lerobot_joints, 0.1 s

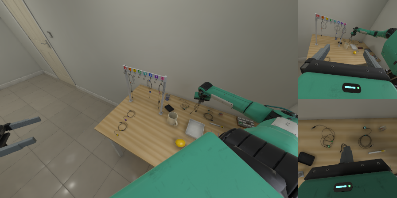R joints -17 72 7 92 -129 74 53, 446 -728 161, 12 -35 -93, -77 -63 13, 0. L joints 15 57 -3 120 129 -62 137, 474 228 466, 13 -98 -15, -97 -16 18, 110. Torso joints 766. Base. Head -29 44. Camera 126 -41 782, 63 -35 -69, -48 -88 0
{"right_j1.pos": -16.5, "right_j2.pos": 71.6, "right_j3.pos": 7.1, "right_j4.pos": 91.6, "right_j5.pos": -129.4, "right_j6.pos": 73.9, "right_j7.pos": 53.4, "right_grip.pos": 0, "left_j1.pos": 14.7, "left_j2.pos": 56.8, "left_j3.pos": -3.0, "left_j4.pos": 120.4, "left_j5.pos": 129.4, "left_j6.pos": -61.6, "left_j7.pos": 137.0, "left_grip.pos": 100, "t1.pos": 766.3, "forward.pos": 0.0, "left.pos": 0.0, "turn_left.pos": 0.0, "pan.pos": -28.8, "tilt.pos": 43.7}

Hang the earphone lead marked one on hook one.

{"right_j1.pos": -11.8, "right_j2.pos": 74.9, "right_j3.pos": 6.0, "right_j4.pos": 94.2, "right_j5.pos": -126.2, "right_j6.pos": 81.3, "right_j7.pos": 56.2, "right_grip.pos": 0, "left_j1.pos": 14.6, "left_j2.pos": 56.8, "left_j3.pos": -2.9, "left_j4.pos": 120.4, "left_j5.pos": 129.4, "left_j6.pos": -61.6, "left_j7.pos": 137.0, "left_grip.pos": 100, "t1.pos": 766.3, "forward.pos": 0.0, "left.pos": -0.1, "turn_left.pos": 0.0, "pan.pos": -28.8, "tilt.pos": 43.7}
